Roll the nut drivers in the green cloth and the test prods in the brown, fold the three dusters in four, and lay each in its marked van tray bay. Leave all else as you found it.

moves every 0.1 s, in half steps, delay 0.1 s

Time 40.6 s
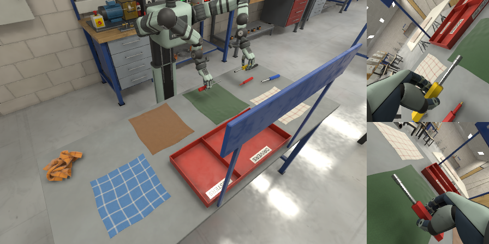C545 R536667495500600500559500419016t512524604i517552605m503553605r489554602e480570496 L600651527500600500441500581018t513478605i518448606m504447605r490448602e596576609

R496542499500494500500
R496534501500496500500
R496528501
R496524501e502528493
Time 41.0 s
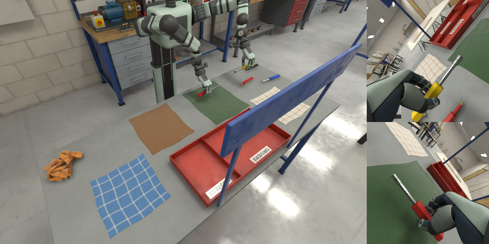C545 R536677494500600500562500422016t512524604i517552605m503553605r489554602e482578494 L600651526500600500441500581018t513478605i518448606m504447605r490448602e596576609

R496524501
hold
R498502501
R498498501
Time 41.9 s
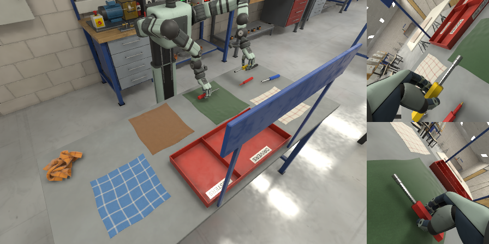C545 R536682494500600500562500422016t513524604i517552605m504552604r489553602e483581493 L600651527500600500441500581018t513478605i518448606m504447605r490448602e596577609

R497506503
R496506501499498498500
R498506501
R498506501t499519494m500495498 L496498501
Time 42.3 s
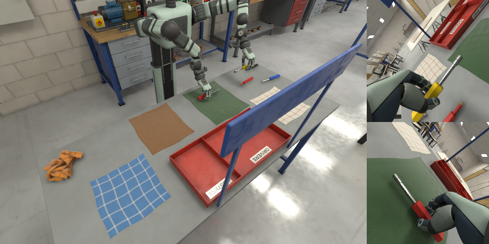C545 R536683494500600500563500422016t514524604i517552605m504552604r490553602e483583493 L600651527500600500441500581018t513478605i518448606m504447605r490448602e596577609

R498506501
R496506501
R496506501
R498506501
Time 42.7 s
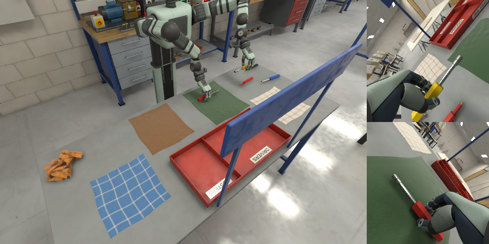C545 R536685494500600500563500422016t513524604i517552605m504552604r490553602e483584493 L600651527500600500441500581018t513478605i518448606m504447605r490448602e596577609

R498506501t502521493m500496499r500498500
R496498501
hold
hold
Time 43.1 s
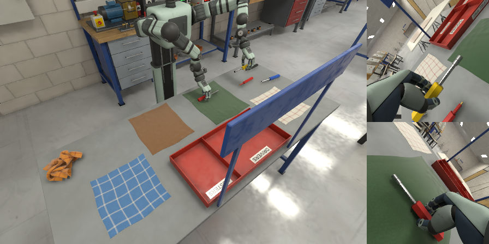C545 R536685495500600500563500422016t513524604i517552605m504553605r489554602e483584493 L600651527500600500441500581018t513478605i518448606m504447605r490448602e596577609

hold
hold
hold
Rt501518494i500489497
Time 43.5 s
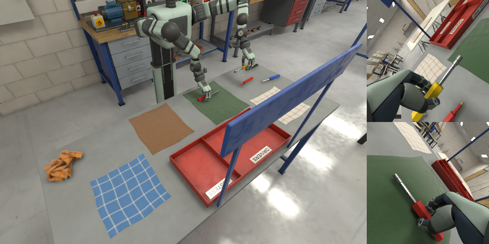C545 R536685495500600500563500422016t514524604i517552605m504553605r489554602e483584493 L600651527500600500441500581018t513478605i518448606m504447605r490448602e596577609

Rt500510497i500496498m500500499r500501499
Rt499499500i500504500m499505500r500504500
Rt499495500i500507500m499506500r500504500
Rt499494500i500506500m500506500r500505500
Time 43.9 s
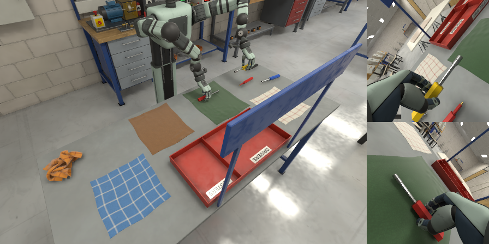C545 R536685494500600500563500422018t514524604i518555605m504555605r489555602e483584493 L600651527500600500441500581018t513478605i518448606m504447605r490448602e596577609

Rt499494500i500505500m500503500
Rt499497500i500502500
Rt500499500i500499500
Rt500501500i500499500
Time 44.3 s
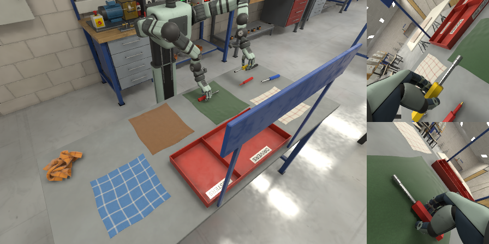C545 R536685494500600500563500422028t513519604i518560605m503560605r489560602e483584493 L600651527500600500441500581018t513478605i518448606m504447605r490448602e596577609

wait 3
R498486501
R498474501
R498468501
R496472501
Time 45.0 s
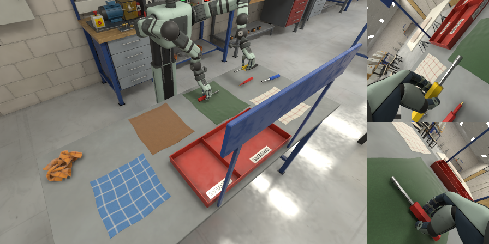C545 R536683494500600500563500422028t513519604i518560605m503560605r489560602e483582493 L600651527500600500441500581018t513478605i518448606m504447605r490448602e596577609

R496482501
hold
hold
hold
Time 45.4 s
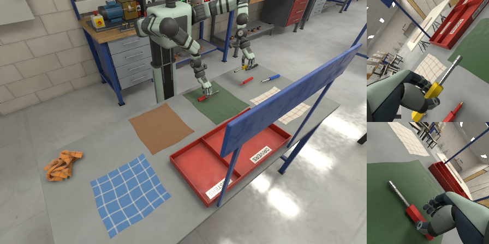C545 R536679495500600500563500422028t513519604i518560605m503560605r489560602e482579494 L600651527500600500441500581018t513478605i518448606m504447605r490448602e596577609

R484468495500504500500 L479508492500502500500
R470438491500506500500 L463518483500504500500
R463426491500508500500 L455520477500506500500
R461432491500508500500 L453518477t502480494r500502500
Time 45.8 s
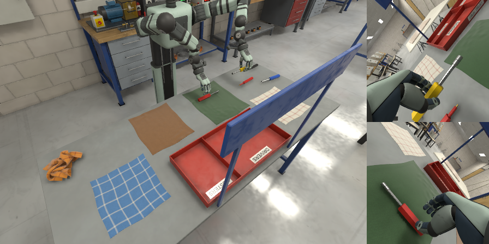C545 R531669493500600500560500420028t513519604i518560605m503560605r489560602e476570493 L594654523500600500444499583018t513478605i518448606m504447605r490448602e595577603

R458454486 L450520474499502498500
R452478482e450486481 L446518469499502498500
R449490479e446496477 L440518465500502500500
R446492477e448496481 L442516464
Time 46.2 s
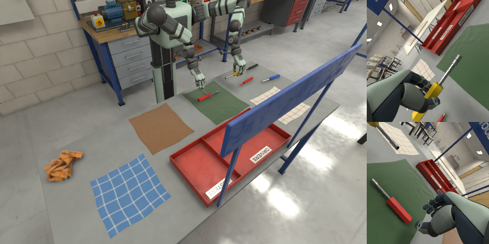C545 R523662490500600500558500419028t513519604i518560605m503560605r489560602e469565492 L584658518500600500445500583018t513478605i518448606m504447605r490448602e593577595

R447492479501500502500e443496481 L441518469
R448492481 L441516469498502501500
R448492481 L443516468
R447492479 L443516466e471516442
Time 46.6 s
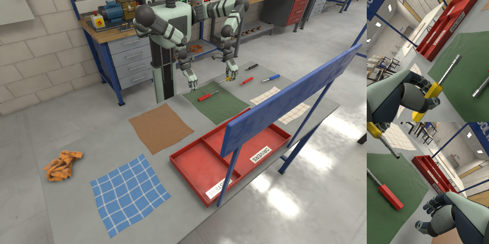C545 R512661485500600500558500419028t513519604i518560605m503560605r489560602e456564488 L572662510500600500446500584018t513478605i518448606m504447605r490448602e588578582

R449492479 L443518468
R450492481 L443518468500502500500
R450490481 L443516468
R453492484 L448516470
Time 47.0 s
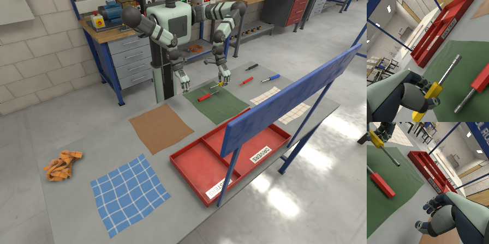C545 R500659479500600500558500419028t513519604i518560605m503560605r489560602e437564485 L559667501500600500446500584018t513478605i518448606m504447605r490448602e579581566

R470494491 L467510483
Lr500503499
R501498504 L501498504
hold
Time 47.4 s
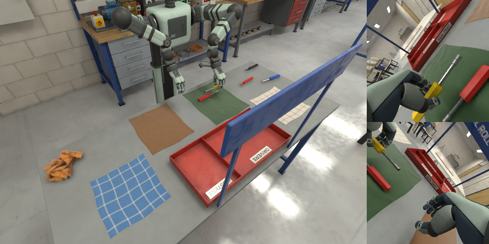C545 R496658478500600500558500419028t513519604i518560605m503560605r489560602e432565485 L554668499500600500446500584018t513478605i518448606m504447605r490448602e575582563

hold
hold
L495526497500504500500
L492552496500506500500
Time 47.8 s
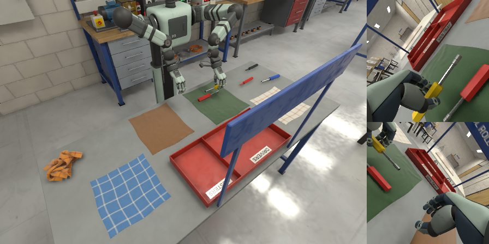C545 R496658478500600500558500419028t513519604i518560605m503560605r489560602e432565485 L554669498500600500447500585018t513478605i518448606m504447605r490448602e575582563

L497548499t500480493
L501532502500502500500e501526496
L499524504e503528497
L499520503e501522497
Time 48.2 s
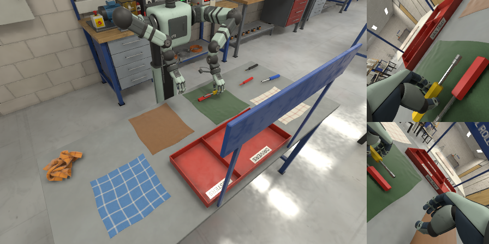C545 R496659478500600500558500419028t513519604i518560605m503560605r489560602e432565485 L554679498500600500449500586018t513478604i518448606m504447605r490448602e575590561

L499514503
hold
hold
hold
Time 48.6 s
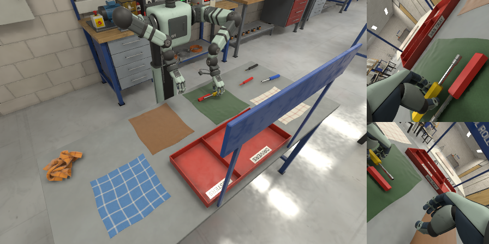C545 R496658478500600500558500419028t513519604i518560605m503560605r489560602e432565485 L554681498500600500449500586018t513478604i518448606m504447605r490448602e575592560

hold
L501496504
hold
L501498504
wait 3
L501500502
L501502502
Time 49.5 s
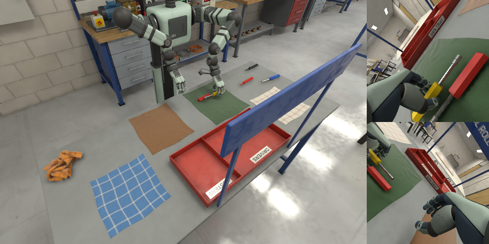C545 R496658478500600500558500419028t513519604i518560605m503560605r489560602e432565485 L554681498500600500449500586018t513478604i518448606m504447605r490448602e575591561

L499506503
L499506503
L499506503
L501506502
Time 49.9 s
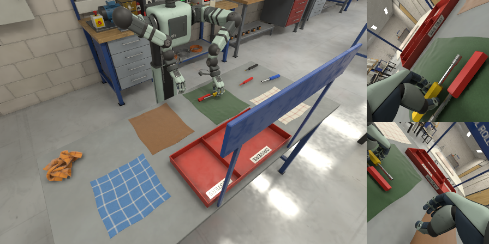C545 R496658478500600500558500419028t513519604i518560605m503560605r489560602e432565485 L554683498500600500449500586018t513478604i518448606m504447605r490448602e575592560

L501506502
L499506503
L499506504
L501506504
